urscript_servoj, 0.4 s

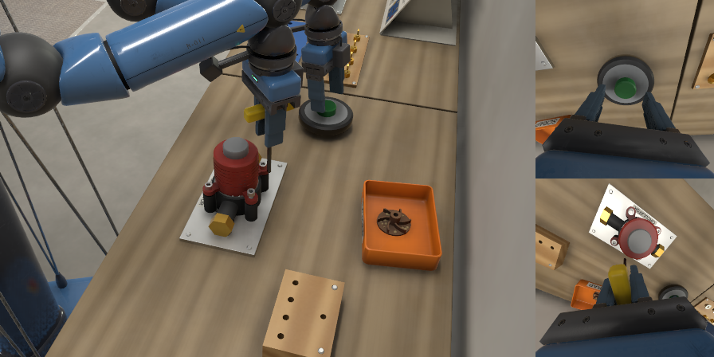R joints -44 30 74 0 -104 -5, 463 150 168, -1 0 -100, -75 66 0, 22. L joints 29 11 85 6 -89 -41, 489 412 72, 15 -3 -99, 22 98 0, 66. Torso joints 831. Base. Camera 692 -474 711, -25 67 -70, 93 36 2
servoj([-0.7620, 0.5224, 1.2982, 0.0042, -1.8239, -0.0825]) # right
rq_move(197) # right
servoj([0.4978, 0.1947, 1.4799, 0.1040, -1.5541, -0.7115]) # left
rq_move(76) # left
set_torso([0.831])
set_base([0.000, 0.000, 0.0000])

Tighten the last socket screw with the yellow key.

servoj([-0.7206, 0.4241, 1.4559, -0.0016, -1.8808, -1.0056]) # right
rq_move(255) # right
servoj([0.4982, 0.1955, 1.4780, 0.1039, -1.5534, -0.7119]) # left
set_base([0.000, 0.000, 0.0002])
